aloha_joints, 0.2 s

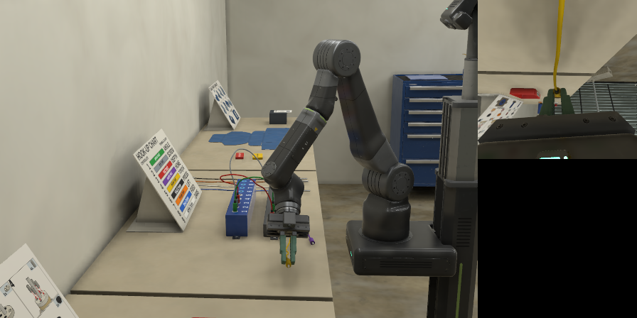R joints -33 35 103 79 41 53, 368 355 876, -1 76 -65, -99 -7 -7, 12. Torso joints 406. Base. Camera 370 1689 1487, 9 -96 -25, -100 -8 -2
[-0.574, 0.613, 1.806, 1.379, 0.713, 0.925, 0.11, 0.406, 0.000, 0.000, 0.000]

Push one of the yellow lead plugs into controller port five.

[-0.645, 0.487, 1.744, 1.183, 0.714, 0.959, 0.00, 0.406, 0.000, 0.000, 0.000]
